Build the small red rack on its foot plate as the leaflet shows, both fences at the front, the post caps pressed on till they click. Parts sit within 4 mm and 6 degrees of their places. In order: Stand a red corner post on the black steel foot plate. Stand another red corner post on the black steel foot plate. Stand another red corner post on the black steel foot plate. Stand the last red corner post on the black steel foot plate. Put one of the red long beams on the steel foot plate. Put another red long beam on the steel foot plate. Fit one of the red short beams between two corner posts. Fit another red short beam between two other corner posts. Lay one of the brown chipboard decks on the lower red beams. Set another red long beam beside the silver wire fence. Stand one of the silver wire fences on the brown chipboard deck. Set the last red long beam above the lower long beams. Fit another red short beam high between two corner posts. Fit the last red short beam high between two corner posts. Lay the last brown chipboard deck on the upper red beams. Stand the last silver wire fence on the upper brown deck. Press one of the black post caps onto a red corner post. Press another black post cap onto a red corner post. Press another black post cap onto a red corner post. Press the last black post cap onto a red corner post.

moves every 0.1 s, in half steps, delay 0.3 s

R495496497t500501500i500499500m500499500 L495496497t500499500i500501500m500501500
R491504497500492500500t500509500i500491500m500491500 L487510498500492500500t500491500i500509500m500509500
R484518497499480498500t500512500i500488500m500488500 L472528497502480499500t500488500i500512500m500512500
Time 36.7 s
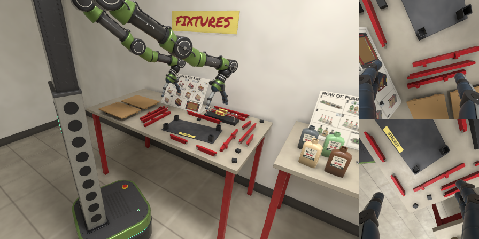C527 R556626546500600500584500555126t500425646i512574647m488574647e498540518 L485640637500600500416500445126t500575645i512426647m488426647e429551608

R473536496499462498500t500511500i500489500m500489500 L450550495502462499500t500489500i500511500m500511500
R463552496499448498500t500510499i500490499m500490499 L429564494504448501500t500489500i500511500m500511500
R456558494501438496500t500511500i500489500m500489500 L411568492503438503500t500489500i500511500m500511500
R451562491501432496500t500511500i500489500m500489500 L399566487501434504500t500489500i500511500m500511500
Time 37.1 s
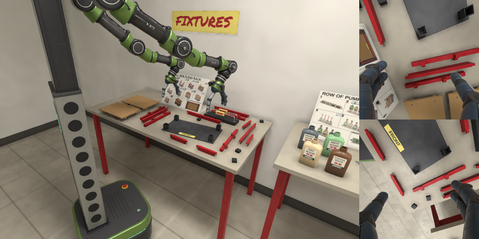C527 R555629546500600500578500562108t500436646i512562647m488562647e497542519 L482644637500600501422500438109t500564646i512438647m488438647e426554608

R448560490500430494500t500512500i500488500m500488500 L392558485499432504500t500489500i500511500m500511500
R446558489500430494500t500511500i500489500m500489500 L387550483500432506500t500489500i500511500m500511500
R444556485499432492500t500511500i500489500m500489500 L384542480498434507500t500489500i500511500m500511500
R442554483501432491500t500511500i500488500m500488500 L381534476498434507500t500489500i500511500m500511500
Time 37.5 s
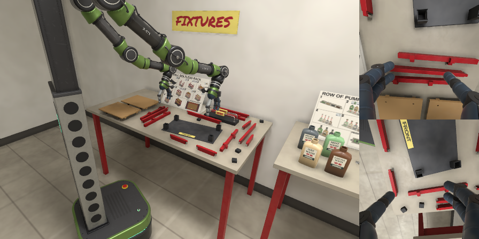C527 R549639545502600501551498586082t500450646i512549647m488549647e486554517 L467655636497600501448500414083t500551646i512450647m488450647e411566605

R439550482501432491500t500512500i500488500m500488500 L378528475496434508500t500489500i500512500m500512500
R437548483501430491500t500504499i500497499m500497499 L375522474497434509500t500497499i500503499m500503499
R437544481501430491500t500514497i500490498m500490498 L375518472497434509500t500487497i500510498m500510498
R436544479501430491500t500504499i500497499m500497499 L374516470497436509500t500497500i500502500m500502500
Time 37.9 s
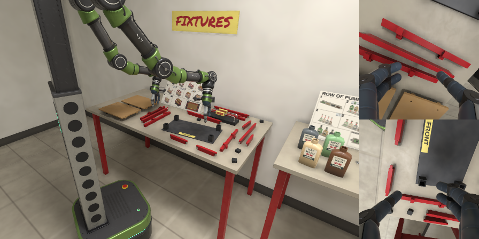C527 R540648543505600503515497599055t500463646i512535647m488535647e471567512 L448662633493600499483497401057t500537646i512464647m488464647e394576597

R436542477503432491500t500513497i500489498m500489498 L374514468498436507500t500487498i500510499m500510499
R436540477503432489500t500498501i500501501m500501501 L374512468499436509500t500501501i500500501m500500501
R434538478503432489500t500496501 L375510468499434509500i500500501m500500501
R433536476503432489500t500494502 L377506465499434509500i500498501m500498501
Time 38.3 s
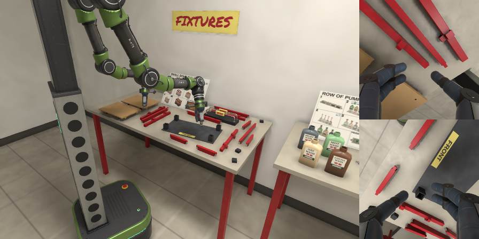C527 R530656540508599506476496597039t500473644i512528645m488528645e455576503 L428665628490599493520496402042t500529645i512470646m488470646e378581587

R431536476503432491500 L377506465499434511500i500499500m500499500
R433534476503432491500 L378504462499434511500
R438530478503438491500 L389504465499440511500
R447524480503446491500 L408502469501450508500
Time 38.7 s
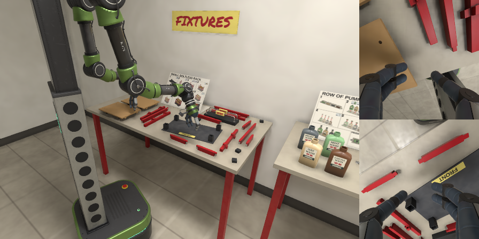C527 R519662536510599511441497581043t500469645i512530646m488530646e440581492 L408666623489599488554496416043t500530645i512470647m488470647e366582573

R461516485502462493500 L436502479500464506500
L463500489
R491504497 L484500495
L493500498501498502500
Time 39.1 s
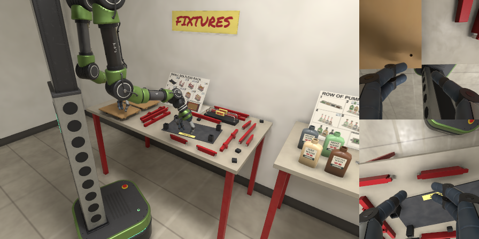C527 R511666533511598516419499559044t500469645i512530646m488530646e428582483 L392666618489598484577499436043t500531645i512470647m488470647e364581561

L497500499
R497500499
hold
hold
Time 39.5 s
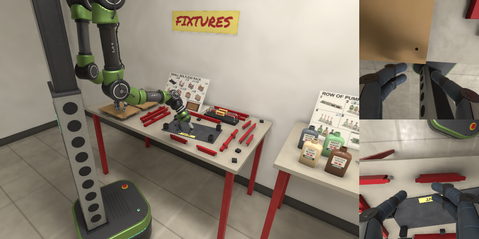C527 R510667533511598516417500555044t500469645i512530646m488530646e427582482 L390667618488598484579500439043t500531645i512470647m488470647e364581559

R497498497 L497498499
L497498499
hold
R497500499
